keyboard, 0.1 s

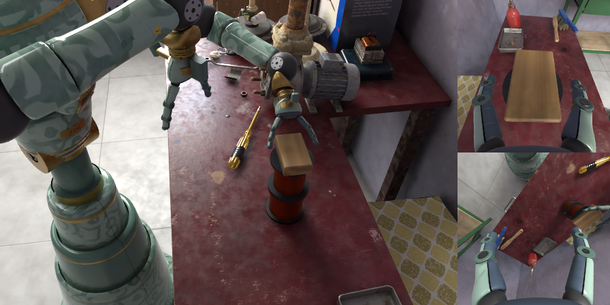R -68 420 509, 0 100 0, 61 0 79, 83, tips 0 -49 96, 0 49 97. L 130 628 639, 9 53 -84, -99 0 -11, 83, tips 0 50 96, 0 -49 97. Camera 843, -1 72 70, 100 1 0

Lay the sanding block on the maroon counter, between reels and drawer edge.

L> f4 s2
